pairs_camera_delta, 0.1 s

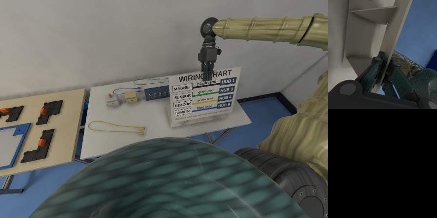R 239 -176 673, 10 88 46, 17 44 -88, 3. Base. Head -14 57. Camera 797, 0 -55 -84

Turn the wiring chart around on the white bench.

position x=+22 y=+4 z=-16 rotation rx=+0.5 ry=+3.2 rz=+4.9 grip=-3 | base forward=+0 left=+0 turn_left=+0.0
